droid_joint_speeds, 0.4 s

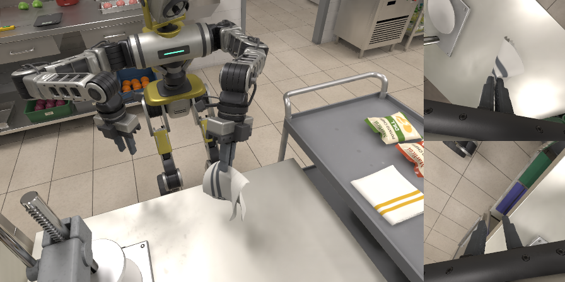R joints 104 50 -91 101 -79 98 -89, 441 -227 958, 0 0 -100, 64 77 0, 28. L joints 98 1 -72 37 81 -81 -117, 651 6 1009, 34 -26 -90, -39 83 -39, 4. Torso joints 317. Camera 1062 -130 1498, -71 18 -68, 30 95 -6

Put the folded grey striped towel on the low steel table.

[0.00, 0.00, 0.00, 0.00, 0.00, 0.00, 0.00, 0.74, -0.35, -0.09, 0.15, 0.02, -0.01, 0.62, -0.57, 0.98, 0.000]
